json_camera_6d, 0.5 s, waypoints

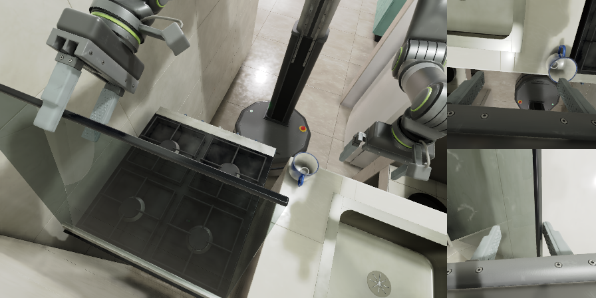R -188 -28 299, -37 93 -7, -13 -13 -98, 63. L 343 38 563, -4 49 87, -92 -35 16, 110. Camera 748, 4 -49 -87
{"right": {"position": [-0.188, -0.028, 0.299], "rotation": [0.920, 0.356, -0.163, -0.125, -0.127, -0.984], "gripper": 0.063}, "left": {"position": [0.343, 0.038, 0.563], "rotation": [-0.382, 0.798, -0.467, -0.924, -0.349, 0.159], "gripper": 0.110}}

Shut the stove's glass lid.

{"right": {"position": [-0.157, -0.084, 0.363], "rotation": [0.926, 0.342, -0.160, -0.154, -0.045, -0.987], "gripper": 0.036}, "left": {"position": [0.343, 0.036, 0.563], "rotation": [-0.382, 0.797, -0.468, -0.924, -0.349, 0.159], "gripper": 0.110}}
